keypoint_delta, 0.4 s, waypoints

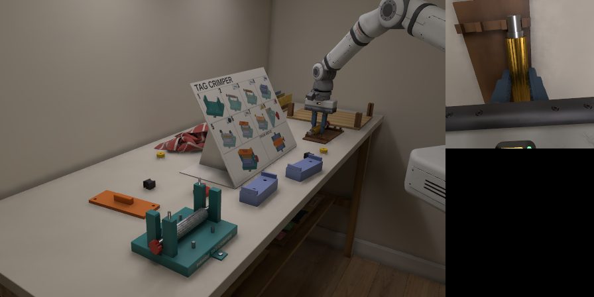R 381 416 1389, 0 100 0, -81 0 59, 25. Base. Camera 437, 1 34 94, 100 -2 0

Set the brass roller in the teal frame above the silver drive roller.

R492460476477501514518500488
